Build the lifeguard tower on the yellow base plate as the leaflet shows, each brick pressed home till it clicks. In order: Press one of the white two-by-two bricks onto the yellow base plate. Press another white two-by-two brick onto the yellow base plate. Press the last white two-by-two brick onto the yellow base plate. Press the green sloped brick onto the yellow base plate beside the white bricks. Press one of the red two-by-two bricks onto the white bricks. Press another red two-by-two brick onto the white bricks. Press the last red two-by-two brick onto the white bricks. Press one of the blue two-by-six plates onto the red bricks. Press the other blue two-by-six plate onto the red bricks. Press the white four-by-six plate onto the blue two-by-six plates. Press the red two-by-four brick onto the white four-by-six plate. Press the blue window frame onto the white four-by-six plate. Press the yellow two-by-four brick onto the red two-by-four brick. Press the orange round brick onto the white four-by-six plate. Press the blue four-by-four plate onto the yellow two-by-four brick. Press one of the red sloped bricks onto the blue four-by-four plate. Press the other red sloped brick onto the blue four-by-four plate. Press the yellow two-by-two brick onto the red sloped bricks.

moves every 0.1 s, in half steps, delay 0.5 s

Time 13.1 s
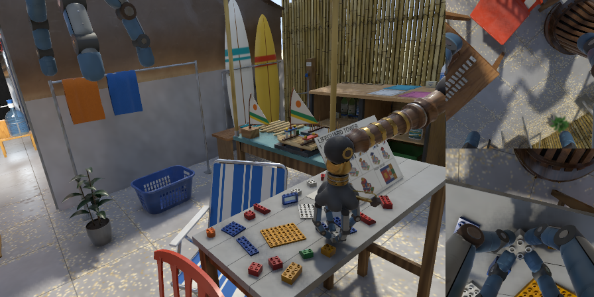C520 R573651455499600500400499493025t500478678i523500678m500523678r478500678e671553478 L448503349500600500578500562195t500610679i610500679m500390679r390500679e509441432

R457502514502492502500
R472506509
R487508504
R496510501
R500510500
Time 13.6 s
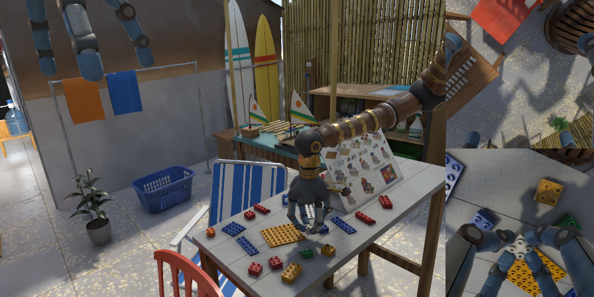C520 R552648462501600500402500479025t500478678i523500678m500523678r478500678e652555483 L448503350500600500578500562195t500610679i610500679m500390679r390500679e509441432

R500506498
hold
R502500498
R502500498500498500500
hold
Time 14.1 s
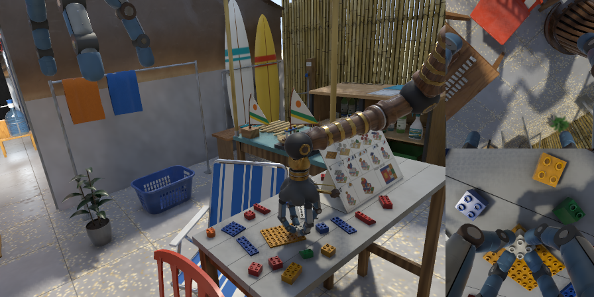C520 R548651464500600500403500477025t500478678i523500678m500523678r478500678e648556483 L448503349500600500578500562195t500610679i610500679m500390679r390500679e509441432

R500498498
hold
R500500500500502500500
R502502502
R502506500
R502508498
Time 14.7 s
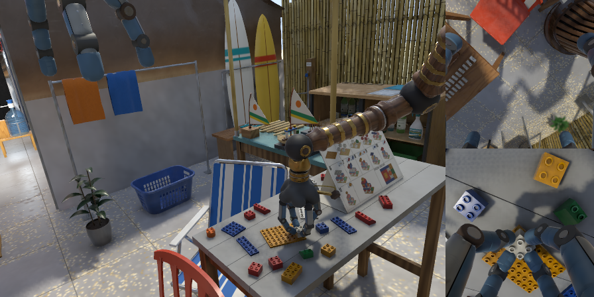C520 R548651464500600500403500476025t500478678i523500678m500523678r478500678e648556483 L448503349500600500578500562195t500610679i610500679m500390679r390500679e509441432

R500510498
R500512498
R500512498
R500516498
Rt500521488m501468479r531500480
R500512498t500522487m500468479r532500479
